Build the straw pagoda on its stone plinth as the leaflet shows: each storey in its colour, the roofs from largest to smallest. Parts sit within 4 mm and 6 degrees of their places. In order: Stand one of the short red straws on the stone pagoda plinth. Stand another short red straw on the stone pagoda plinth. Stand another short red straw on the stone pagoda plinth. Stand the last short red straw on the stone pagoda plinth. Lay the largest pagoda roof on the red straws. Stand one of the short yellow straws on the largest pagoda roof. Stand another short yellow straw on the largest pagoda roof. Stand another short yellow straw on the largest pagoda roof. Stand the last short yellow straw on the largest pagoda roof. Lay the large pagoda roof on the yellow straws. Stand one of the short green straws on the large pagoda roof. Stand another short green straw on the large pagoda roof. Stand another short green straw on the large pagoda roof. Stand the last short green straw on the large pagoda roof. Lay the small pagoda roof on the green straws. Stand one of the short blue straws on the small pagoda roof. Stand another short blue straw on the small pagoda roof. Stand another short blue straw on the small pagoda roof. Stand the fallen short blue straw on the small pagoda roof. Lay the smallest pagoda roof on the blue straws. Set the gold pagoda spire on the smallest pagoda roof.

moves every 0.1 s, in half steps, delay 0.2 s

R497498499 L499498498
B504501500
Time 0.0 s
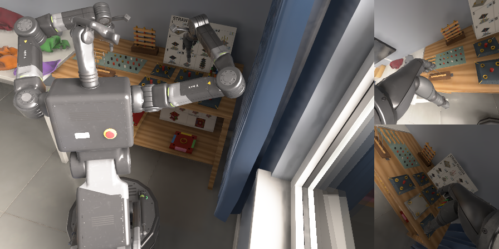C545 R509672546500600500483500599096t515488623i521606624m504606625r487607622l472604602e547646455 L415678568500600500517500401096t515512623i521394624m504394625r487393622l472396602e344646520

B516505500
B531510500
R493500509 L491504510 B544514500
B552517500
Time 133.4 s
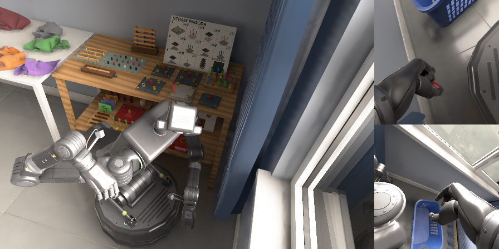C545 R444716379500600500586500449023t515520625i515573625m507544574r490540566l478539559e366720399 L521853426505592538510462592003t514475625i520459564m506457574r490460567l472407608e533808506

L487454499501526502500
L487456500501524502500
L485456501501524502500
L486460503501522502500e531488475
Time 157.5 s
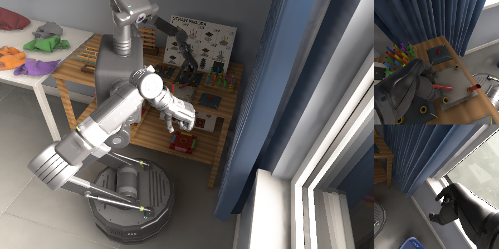C545 R502658406500600500598500521023t515520625i515573625m507544574r490540566l478539559e427644353 L513729580474588461406486531018t515478624i516434625m506457574r490460566l479461560e434655620

L508506510478524493500t499499500i499498500m499500500r500500501l500500501
L508506510478526493500t499499500
L508506510476526494500m500500501r500500501
L506508511476524494500l501500500
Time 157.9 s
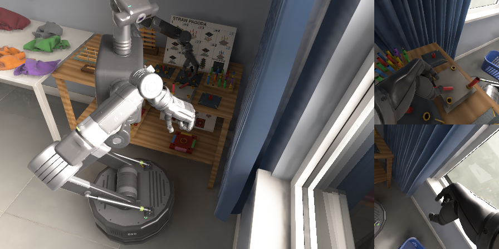C545 R502658406500600500598500521023t515520625i515573625m507544574r490540566l478539559e427644353 L515730582471582451412497548009t515471623i516438624m506456573r490460565l478461559e438663621

L507512508479524495500
L507514506479522495500
L506514504483518496500
L503514501489512498500
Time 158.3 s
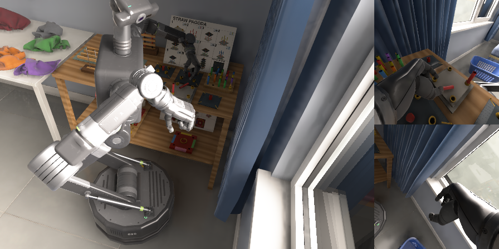C545 R502658406500600500598500521023t515520625i515573625m507544574r490540566l478539559e427644353 L515731584465575444422510562014t515474624i515433625m506456574r490460566l479461560e444674620

L502510499
hold
hold
hold
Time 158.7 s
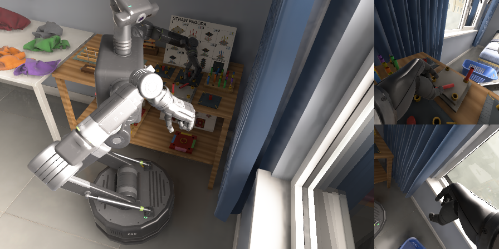C545 R502658406500600500598500521023t515520625i515573625m507544574r490540566l478539559e426644353 L516734584461570441429518568014t515474624i515433625m506456574r490460566l479461560e449681618

L503516501t500499500i500502500
L503530501501498502500t501494499i501506499m500500498r500500498l500500499
L502536499t500499500i500502500m500500499r500500499l500501500
L502534499500498500500i500499500m500500501r500500501
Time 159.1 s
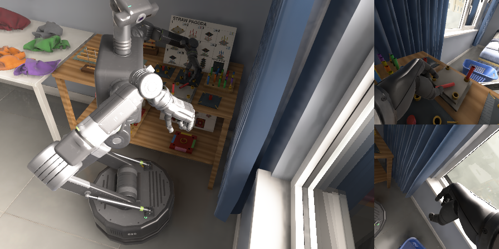C545 R502658406500600500598500521023t515520625i515573625m507544574r490540566l478539559e426644353 L516736584461571441429517568013t515473624i515434625m506456574r490460566l479461560e449682617

L500526500m500500501r500500501
L500516500
L502506499l500499500
hold
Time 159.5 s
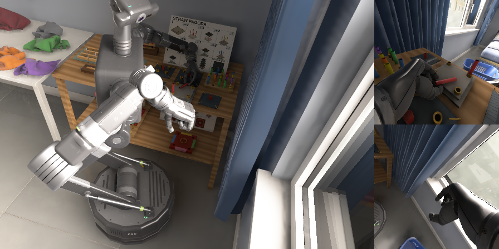C545 R502658406500600500598500521023t515520625i515573625m507544574r490540566l478539559e426644353 L516743584462570440428517567012t515472624i515434625m506456574r490460566l479462560e450685616

hold
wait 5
Lt500496500i500504500
hold
Li500504500
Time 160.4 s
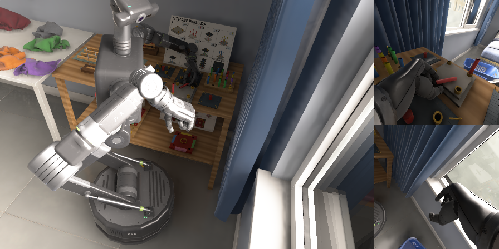C545 R502658406500600500598500521023t515520625i515573625m507544574r490540566l478539559e426644353 L516743584462571440428517567012t515472624i515434625m506456574r490460566l478461560e450686616

Lt500497500i500504500
Lt500497500i500504500
Lt500497500i500505500
L502500499t500497500i501505500
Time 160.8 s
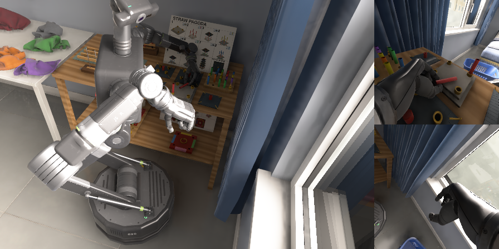C545 R502658406500600500598500521023t515520625i515573625m507544574r490540566l478539559e426644353 L516743584462571440428517567005t515468624i515439625m506456574r490460566l479461560e450686616

Lt500497500i501506500
Lt500499500i500503499
Lt501494498i501507497m500500498r500500498l500500498
Lt501493498m500500497r500500497l501500497
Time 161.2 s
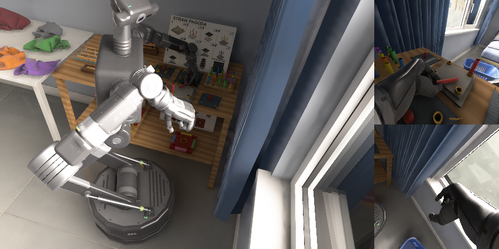C545 R502658406500600500598500521023t515520625i515573625m507544574r490540566l478539559e426644353 L516743584462571440428517567002t515466624i516442626m506456574r490460566l478461560e450686616

Li501507498m500500497r500500497
Lt500495499i500505499m500500497r500500497l501500497
Lm500500497r500500497
Lm500500497r500499498l500499498
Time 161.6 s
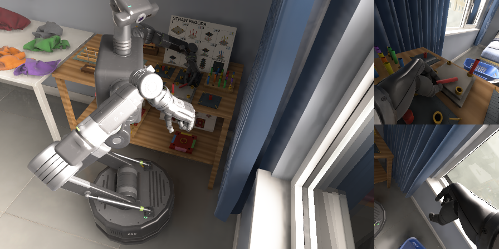C545 R502658406500600500598500521023t515520625i515573625m507544574r490540566l478539559e427644353 L516743584462571440428517567001t515466624i516443625m506456571r490460563l479461557e450686616

L502498499t501494498i501505498
L502492499t501493498i501506498m500500498r500499499e500488504
L502484499501502497500t501494498i501505498r500499499l500500499
L502478499503504492500t501495499i501505499
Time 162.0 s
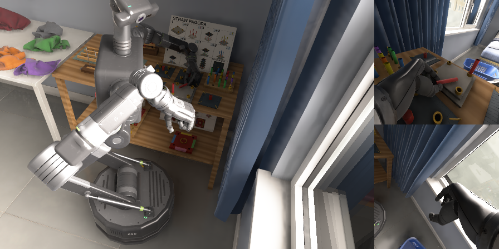C545 R502658406500600500598500521023t515520625i515573625m507544574r490540566l478539559e427644353 L516743584462571440428517567001t515466624i516443626m507456568r490459561l479460555e450686616

L499472498505508485500
L499464498506512476500m500500501l500500501
L499460498506514470500
L499462498507516467500
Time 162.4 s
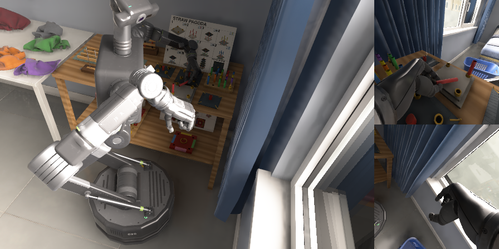C545 R502658406500600500598500521023t515520625i515573625m507544574r490540566l478539559e427644353 L516738584465575444432521570001t515466624i516443626m507456567r490459560l479460554e449682617

L499466498508516469500
L499468498508516469500
L499468498507516467500
L499470496509518467500
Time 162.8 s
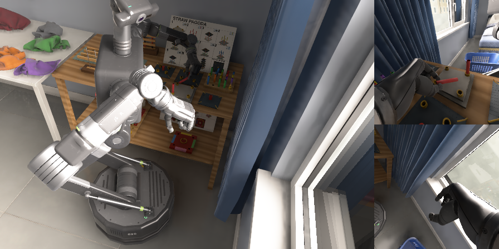C545 R502658406500600499598500521023t515520625i515573625m507544574r490540566l478539559e427644353 L516731584477585452447530579001t515466624i516443626m507456568r490459560l478460555e445676619

L499470496510518469500
L497472499508516469500
L497472499507516467500
L497474499507516467500
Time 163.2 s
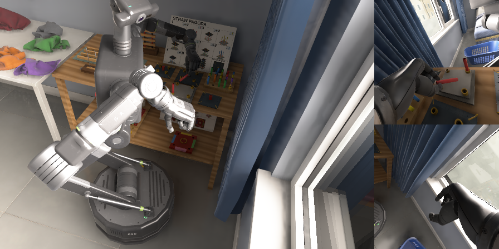C545 R502658406500600500598500521023t515520625i515573625m507544574r490540566l478539559e427644353 L516725584492591460465535587001t515466624i516443626m507456568r490459560l478460555e442670620

L499472498507516467500
L497472499508516469500
L499474498508516469500
L499474498510516469500
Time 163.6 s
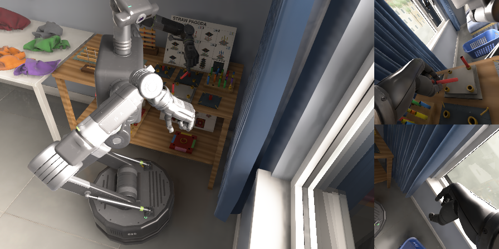C545 R502658406500600500598500521023t515520625i515573625m507544574r490540566l478539559e427644353 L515719584510593464484537592001t515466624i516443626m507456568r490459560l478460555e438664621

L500476496509516467500
L502476493507516467500
L506480487507518467500
L511486483508516469500
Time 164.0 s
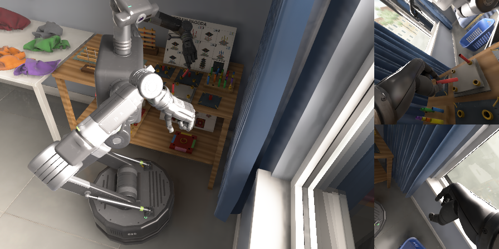C545 R502658406500600500598500521023t515520625i515573625m507544574r490540566l478539559e427644353 L516714583528591468503532595001t515466624i516443626m507456568r490459560l478460555e435656621

L514494482508516469500
L516498479508516469500
L516506479509516467500
L514516480509516467500
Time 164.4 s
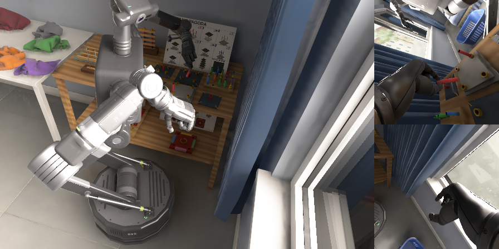C545 R502658406500600500598500521023t515520625i515573625m507544574r490540566l478539559e427644353 L518712580544584469521524595001t515466624i516443626m507456568r490459560l478460555e433653620

L510526486507516467500
L505534492508516469500
L501536497507514474500
L500532500506510483500
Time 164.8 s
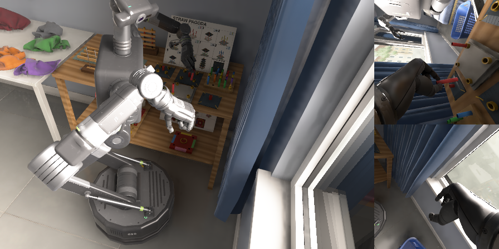C545 R502658406500600500598500521023t515520625i515573625m507544574r490540566l478539559e427644353 L521715577559574468536511593001t515466624i516443626m507456568r490459560l478460555e433654620

L501522502503504490500
hold
hold
hold
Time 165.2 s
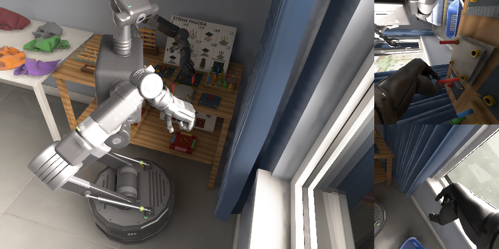C545 R502658406500600500598500521023t515520625i515573625m507544574r490540566l478539559e427644353 L521721576566567466543504590001t515466624i516443626m507456568r490459560l478460555e434655620

L503508501499500503500
L504516500497500503500
L504518500497500503500
L502514499
L500510500
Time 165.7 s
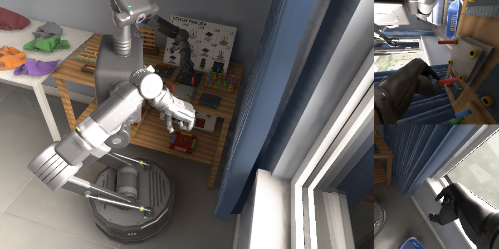C545 R502658406500600500598500521023t515520625i515573625m507544574r490540566l478539559e427644353 L521722577565568466542505590001t515466624i516443626m507456568r490459560l478460555e435657621

L502506499
hold
hold
hold
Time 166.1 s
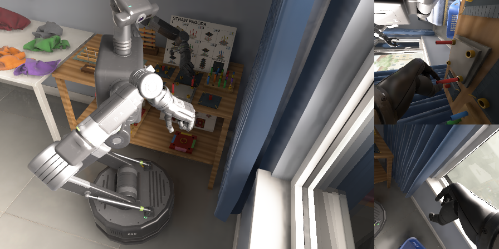C545 R502658406500600500598500521023t515520625i515573625m507544574r490540566l478539559e427644353 L521725577565568465542506590001t515466624i516443626m507456568r490459560l478460555e435658621

L502502499
L502504499
L502506499
L502504499
hold
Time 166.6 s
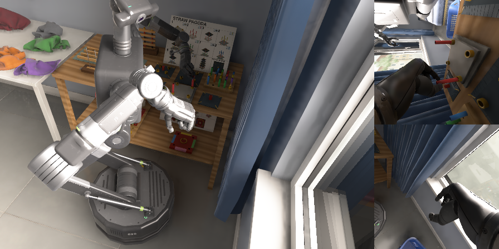C545 R502658406500600500598500521023t515520625i515573625m507544574r490540566l478539559e427644353 L521726577565568465542506590001t515466624i516443626m507456568r490459560l478460555e435659621

L502500499t502494498i500504498
hold
hold
L503500501
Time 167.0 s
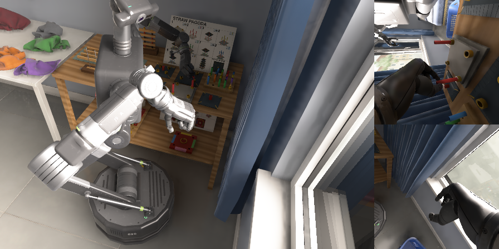C545 R502658406500600500598500521023t515520625i515573625m507544574r490540566l478539559e427644353 L521726577565568465542506590001t516465624i516443626m507456568r490459560l478460555e435659621

hold
L503502501t501496499i501506499
L502504499
hold
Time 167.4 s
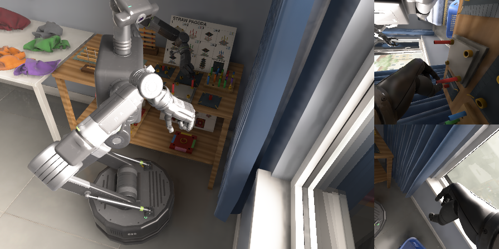C545 R502658406500600500598500521023t515520625i515573625m507544574r490540566l478539559e427644353 L521726577565568465542506590001t516465624i516442626m507456568r490459560l478460555e436659621

hold
hold
L502504499t500498499i500503499
L502510499t500499500i500499500
L502510499t500501500
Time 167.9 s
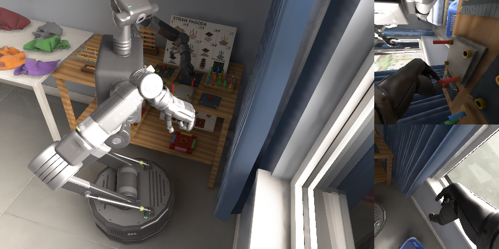C545 R502658406500600500598500521023t515520625i515573625m507544574r490540566l478539559e427644353 L521727577565568465542506590001t516465624i516442626m507456568r490459560l478460555e436659621

L503502501t500501500i500498500
L503482501t500502500i500498500
L504460500501498502500t500503500i499497500
L514440503502490510500t500509500i499491499m500500502r500500502l500500502
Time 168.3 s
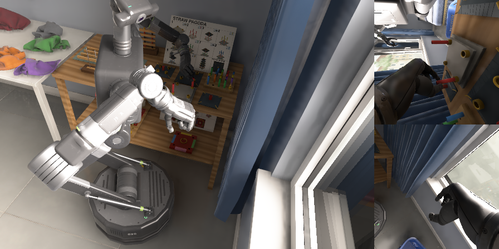C545 R502658406500600500598500521023t515520625i515573625m507544574r490540566l478539559e427644353 L521728577565568465542506590004t516467624i516441626m507456568r490459560l478460555e436660621

L529430508500482517500t499513500i499487499
L549436516500476523500t500510500m500500502
L563448521499474526500t500505500m500500502r500500502l500500502
L571462523500472528500t500501500m500500502
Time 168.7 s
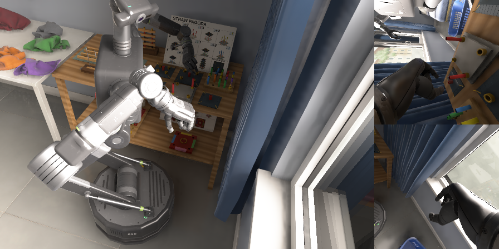C545 R502658406500600500598500521023t515520625i515573625m507544574r490540566l478539559e427644353 L525716578562573471534508594019t515477624i515430625m507456570r490459562l478460557e435657621

L571474523500472528500m500501503r500500502
L569482523502472527500m499500502r500500502
L567486524502470527500m499500502l501501501e569540489
L569492523502470527500m500500501r500501501
